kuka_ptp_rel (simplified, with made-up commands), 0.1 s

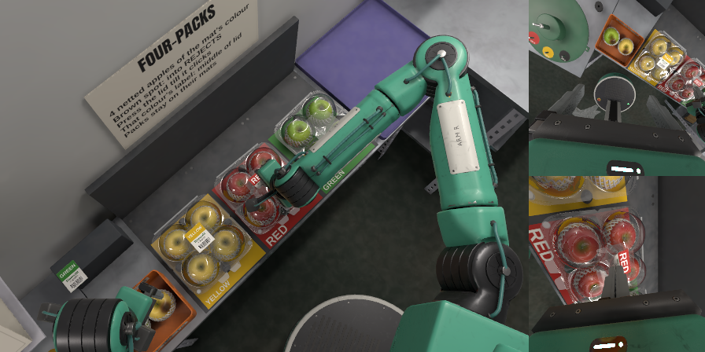R joints 105 64 -120 128 56 -73 5, 522 -335 119, 42 -19 -89, 82 -34 46, 0. L joints 113 24 -87 88 -69 103 -113, 575 73 406, 0 0 -100, 0 -100 0, 110. Torso joints 676. Base. Camera 380 -12 1193, 13 -29 -95, -92 -40 0

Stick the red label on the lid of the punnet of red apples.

R: PTP_REL {A1 0.81, A2 -0.47, A3 -0.42, A4 -2.14, A5 5.16, A6 0.79, A7 -3.08}
R: GRIP(0.0)
L: PTP_REL {A1 -0.02, A2 -0.02, A3 -0.01, A4 -0.05, A5 -0.02, A6 -0.01, A7 -0.04}
